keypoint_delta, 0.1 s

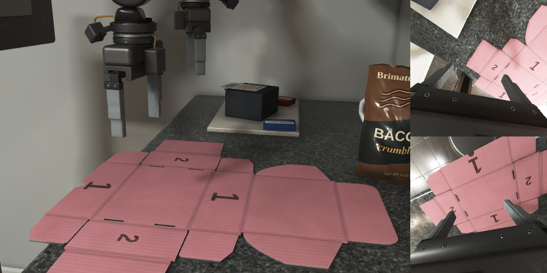R -108 192 675, 0 100 0, 34 0 94, 110. L -20 147 951, 0 100 -1, 17 -1 -98, 110. Base. Camera 333, 0 31 95, 100 0 0

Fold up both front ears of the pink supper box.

R496499491488500504511500494 L495503499499499499502499499 B500500500
